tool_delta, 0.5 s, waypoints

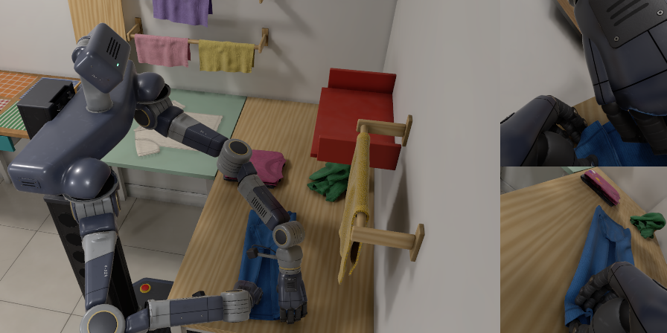R -29 1164 756, 1 100 5, 21 -5 98, 20, tips 15 29 124, 21 63 126, 4 64 125, -13 64 121, -28 68 109. L 94 1166 744, 0 100 6, -6 -6 100, 22, tips 14 -28 124, 21 -65 125, 4 -64 125, -12 -62 122, -28 -66 109. Base. Camera 1982, 0 64 77, 100 0 0

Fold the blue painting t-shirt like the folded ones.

R500507503500500500480t500508500i500488499m500491500r500490500l500490500 L500508504500500500482t500491500i500511500m500510500r500512500l500510500 B500500500
